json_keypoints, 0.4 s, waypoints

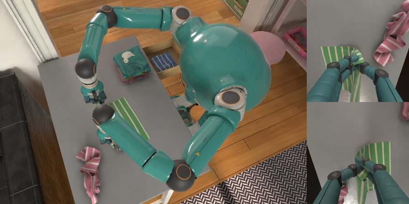R 564 -44 816, 2 0 -100, -100 -7 -2, 0, tips 0 3 141, 12 1 147, -12 7 148. L 545 155 815, 1 -1 -100, 100 8 0, 0, tips 0 3 146, 12 -5 147, -12 -4 148. Base. Camera 522 530 1740, -18 -46 -87, -94 34 2
{"right": {"points": [561.8, -43.9, 936.4, 574.0, -43.3, 816.7, 554.0, -44.8, 816.3], "thumb": [0.0, 2.9, 141.5], "index": [11.5, 1.0, 146.8], "middle": [-11.5, 6.5, 148.4]}, "left": {"points": [544.0, 156.0, 935.2, 554.6, 155.9, 815.2, 534.7, 154.4, 815.1], "thumb": [0.0, 2.7, 145.6], "index": [11.5, -5.1, 146.5], "middle": [-11.5, -3.8, 147.8]}, "base": [0.0, 0.0, 0.000]}

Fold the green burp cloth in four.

{"right": {"points": [525.2, -49.8, 924.5, 549.7, -48.0, 806.6, 530.0, -49.9, 804.2], "thumb": [0.0, 20.1, 130.4], "index": [11.5, -18.7, 135.5], "middle": [-11.5, -16.5, 135.7]}, "left": {"points": [510.2, 149.5, 926.1, 527.6, 151.0, 806.9, 507.7, 149.1, 805.7], "thumb": [0.0, -23.1, 128.7], "index": [11.5, 14.6, 136.3], "middle": [-11.5, 18.5, 135.1]}}
